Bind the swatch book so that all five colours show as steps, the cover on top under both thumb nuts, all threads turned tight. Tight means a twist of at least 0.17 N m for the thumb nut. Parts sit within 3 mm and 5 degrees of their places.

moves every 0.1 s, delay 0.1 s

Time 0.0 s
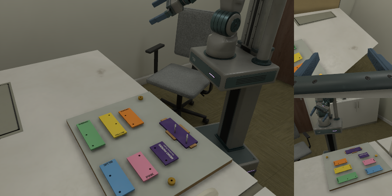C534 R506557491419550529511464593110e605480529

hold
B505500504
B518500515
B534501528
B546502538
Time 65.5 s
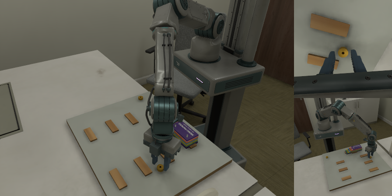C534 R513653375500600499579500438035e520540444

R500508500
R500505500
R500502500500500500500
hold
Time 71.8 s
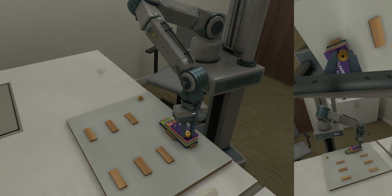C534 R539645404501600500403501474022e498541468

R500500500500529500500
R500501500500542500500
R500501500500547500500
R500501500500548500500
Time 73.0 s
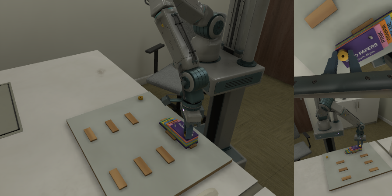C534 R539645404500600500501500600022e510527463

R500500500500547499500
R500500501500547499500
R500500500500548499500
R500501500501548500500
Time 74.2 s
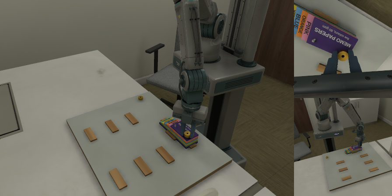C534 R539645404501600501586499449022e532514454

R501501500500547500500
R500501500500547499500
R500501500499547499500
R500501500500548500500
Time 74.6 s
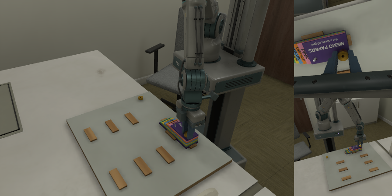C534 R539645404502600500533499406022e540512452

R500501500500548500500
R500501500499547500500
R500500500500547500500
R500501500500547499500
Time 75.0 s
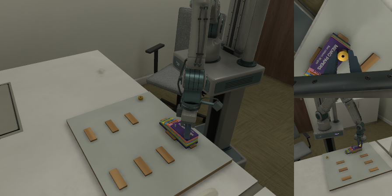C534 R539645404501600499465500406022e548511449

R500501500499547499500
R500501500499547500500
R500501500500548500500
R500501500500548500500
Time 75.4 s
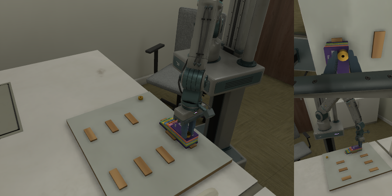C534 R539645404501600499413500451022e555511447

R500501500500547500500
R500501500500547499500
R500501500500547499500
R500501500500547500500
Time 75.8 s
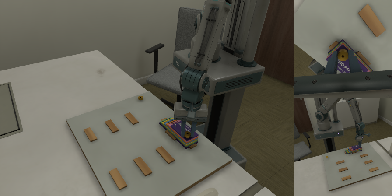C534 R539645404500600499402500519022e564512444

R500500500500533500500
R500500500500515500500
hold
hold
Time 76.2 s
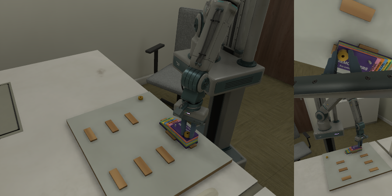C534 R539645404499600499416500555022e570513442

R500500500500499499513
R500500500500496498500e498501499
R500500500500477499500e501501499
R501500501500456500500
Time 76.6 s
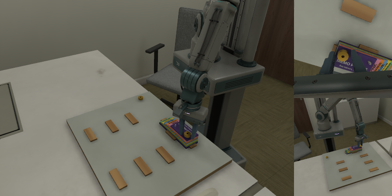C534 R539645404501600499413501550035e570514442

R501500501500445500500
R499500500500443500500
R499500500500443501500
R500500500500443501500
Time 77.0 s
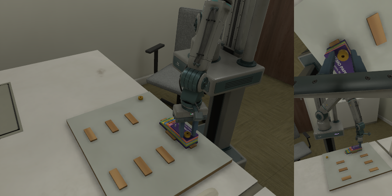C534 R539646404501600500404501474035e564512444

R500500500500443500500
R499500500499444500500
R500499500499444500500
R501499501500444500500
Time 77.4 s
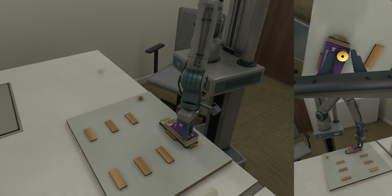C534 R539646404501600499454500411035e556511446

R500500500500443501500
R500501500500443501500
R500500501500444500500
R500500500500444500500
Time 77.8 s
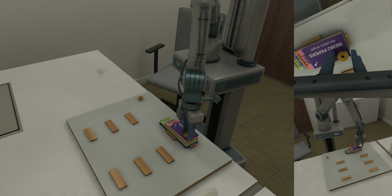C534 R539646404501600500536499407035e548511449

R499500500500444501500
R500500500500444501500
R500500501500443500500
R500500501500443500500
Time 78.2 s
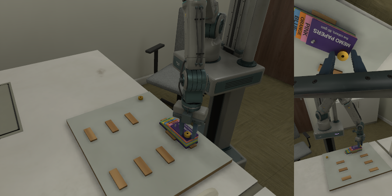C534 R539645404501600500593499463035e540512452

R500500500500444500500
R501500500499444501500
R500500500499444501500e476509509
R500500501500443501500
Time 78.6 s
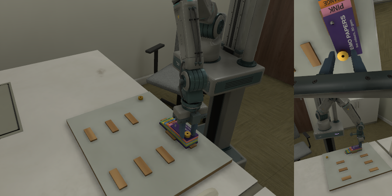C534 R539645404501600499590500544035e531515455

R499500500500444500500
R500500500500444500500
R500500500500444501500
R500500500500443501500
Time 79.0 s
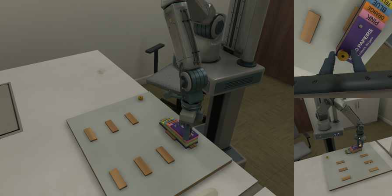C534 R539645404501600500529500596035e520519459

R500500500500443501500
R500500500499443500500
R500500501500443500500
R500500501500444501500
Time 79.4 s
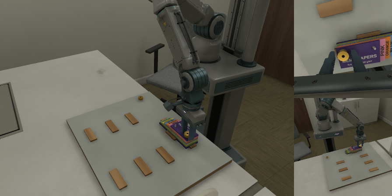C534 R539645404501600499448501585035e513524461

R500500500500444501500e483515507
R500500500500443500500
R500500500500443500500e481519508
R500500500499447500500
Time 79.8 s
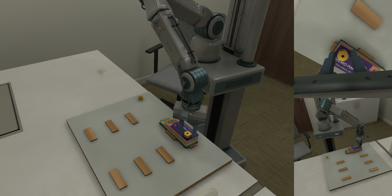C534 R539645404501600500402501519035e506531464

R500500500499466500500
R500500500500491500477e497504501
R501500500500521500500
R500500500500544500500
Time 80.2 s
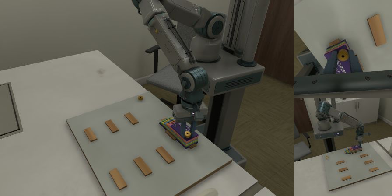C534 R539645404501600500401501485022e502535466

R500501500500555499500
R500501500500557499500e511488495
R500501500500557499500
R500501500501557499500
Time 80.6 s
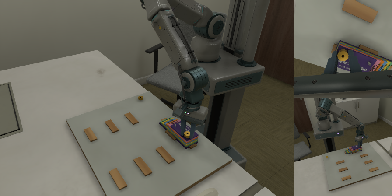C534 R539645404501600499419501559022e506530464

R500501500500557499500
R500501500500557499500
R500501500500557499500
R500501500500557499500e516489494
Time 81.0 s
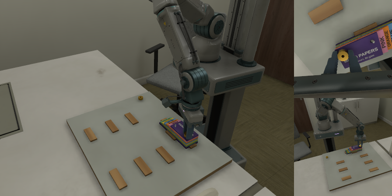C534 R539645404501600499489501599022e513524461

R500500500501557499500
R500500500501557499500
R500501500500557499500
R500501500500557500500
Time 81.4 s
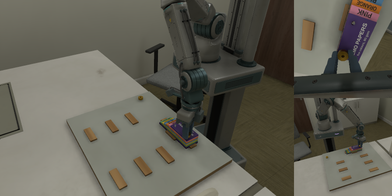C534 R539645404501600499566500575022e520519458

R500500500501557499500
R500500500501557499500
R500501500500556499500
R501501500500556499500
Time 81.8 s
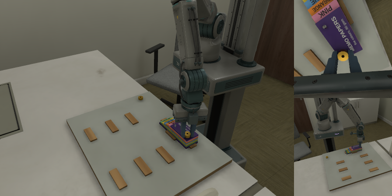C534 R539645404501600500600499501022e530515455

R500500500500557499500
R500500500500557499500
R500500500500556499500e516497494
R500500500500556499500
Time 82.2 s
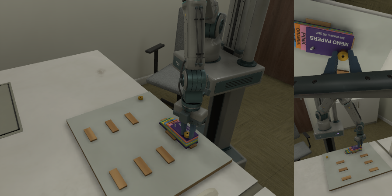C534 R539646404500600500568500427022e540512451

R500500500500557499500
R501500500500557499500
R501500500499556499500
R500500500499556499500
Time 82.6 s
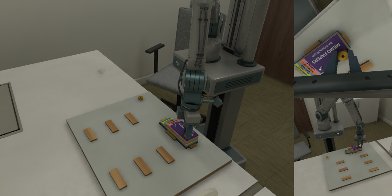C534 R539646404501600500492500400022e548511449

R500500500500557499500
R500501500500557499500
R500501500500556499500
R500501500500556499500e518502495
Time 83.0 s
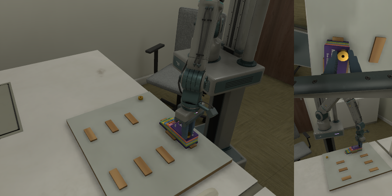C534 R539646404501600500421500439022e556511446

R500501500500556499500
R501501501500557499500
R501501501500557499500
R501501501501552499500e529508491
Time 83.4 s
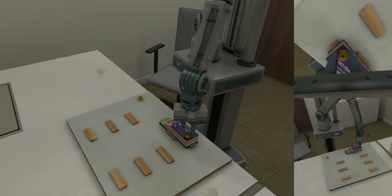C534 R539646404501600499402501518022e565513443

R501501501501533499500
hold
R500500500500502500500
hold
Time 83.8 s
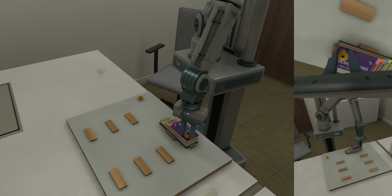C534 R539646404501600499416501555022e573515441

hold
R500500500500476500513
R500500500500453500500
R499500500500444500500
R499500500500444500500
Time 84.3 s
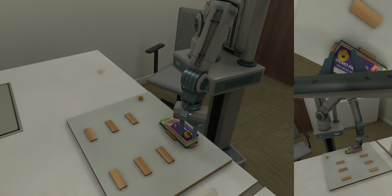C534 R539646404501600499403501525035e569514442

R500499500500443501500
R500499501500443501500
R500500501500443500500
R500500500500444500500
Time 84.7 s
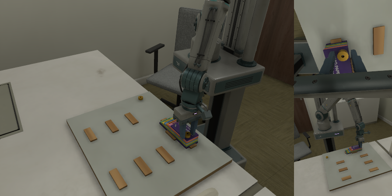C534 R539646404500600500416500445035e561512445

R500500500500444500500
R501500500500443500500
R500500500499443500500
R499500500499444501500
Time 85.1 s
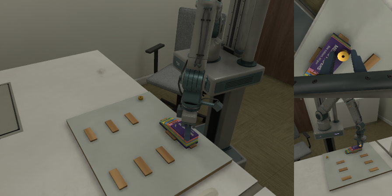C534 R539646404501600500484500401035e552511447

R500499500500444501500
R500499500500444501500
R500500500500444500500
R500501501500444500500
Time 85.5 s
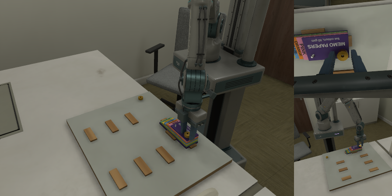C534 R539646404501600499562499422035e544511450

R500500500500443501500e476505508
R500500500500443501500
R500500501500444500500
R500500500500444500500
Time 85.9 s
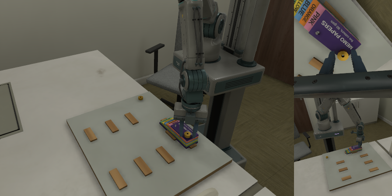C534 R539646404501600500600499494035e535514453

R500500500500444501500
R500500500499444501500
R500500501500443500500
R500500501500443500500
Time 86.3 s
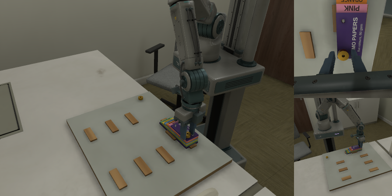C534 R539646404501600499572500569035e526517456

R499500500500444501500
R500500500499444501500
R500500500499443500500
R500500501500443500500
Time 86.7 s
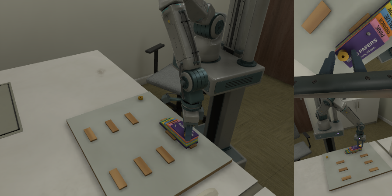C534 R539645404501600499498501600035e517521460

R500500500500443501500e481516507
R501500500500443501500
R500500500500444501500
R500500500499444500500
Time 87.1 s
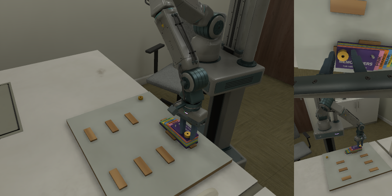C534 R539645404501600500424501565035e509528463

R500500500499443500500
R500501501500447501500e486515506
R500500500500466501500
R500500500500491500477
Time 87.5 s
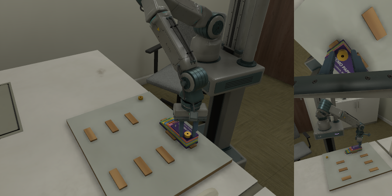C534 R539645404501600499400501490035e504533465

R500500500500521499500
R500500500500544499500
R500500500500555499500
R500500500500557499500
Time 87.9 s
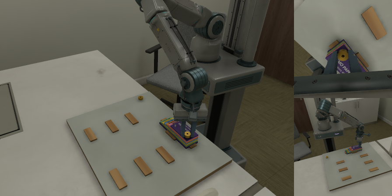C534 R539645404501600499401501511022e505532465

R500500500500557499500
R500500500500557499500
R500500500501557499500
R500500500501557499500e515489493
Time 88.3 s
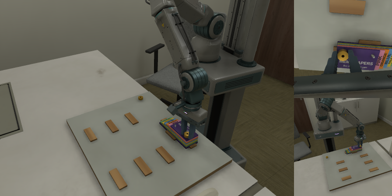C534 R539646404501600499441501581022e511526462

R500500500500557499500
R500500500500557500500
R500500500501557500500
R500500501501557499500
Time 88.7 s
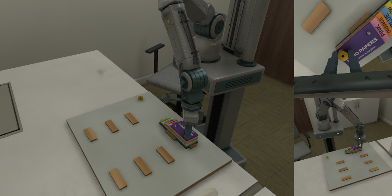C534 R539646404501600499520501598022e519520459

R500500501500557499500
R500500501500557499500
R500500501501556499500
R500500500501556499500
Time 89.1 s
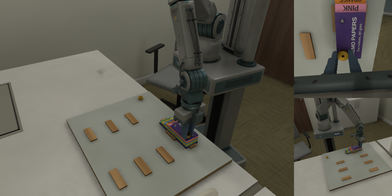C534 R539646404501600499586500551022e528516455

R500500500501557499500
R501500500500557499500
R501500500500557499500e518496494
R501500500500556499500
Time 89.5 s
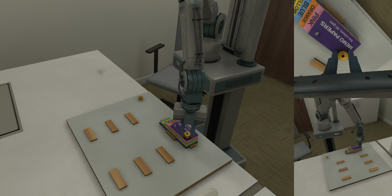C534 R539646404501600500595499470022e538513452

R500500500500556499500
R500500500500557499500
R500500500500557499500
R500501500500556499500
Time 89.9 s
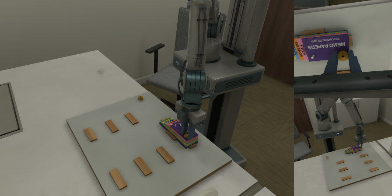C534 R539646404500600500542500409022e546512449

R501500500500556499500
R501500500500557499500
R500501500500557499500
R500501500500556499500
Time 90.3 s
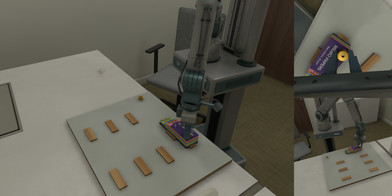C534 R539646404501600500461500408022e555511446

R500501500500556500500e517502495
R500501500500556500500
R500501500500557499500
R500501500500557499500
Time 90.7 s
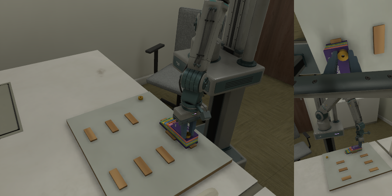C534 R539646404501600500406501466022e562512444

R500501500500556499500
R501501500500552500500e528509492
R501501500500533500500
R501501500500513500500
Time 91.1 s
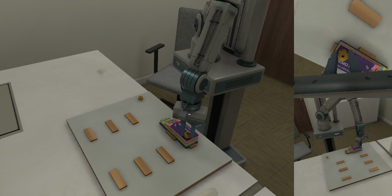C534 R539646404501600500411501545022e573515441

R500501500
hold
R500501500500495499513
R500501500500477499500
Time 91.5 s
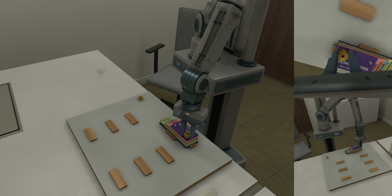C534 R539646404500600500417500555022e575516440

R500500500500458500500
R500499501500448500500
R500499501500446500500
R500500500500446500500
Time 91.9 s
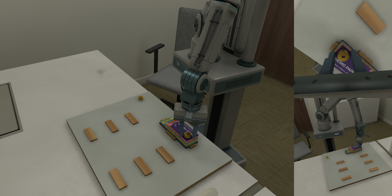C534 R539646404501600500400501508035e569514442

R500500499499446501500
R500500500499447501500
R500500501500447500500
R500499500500447500500
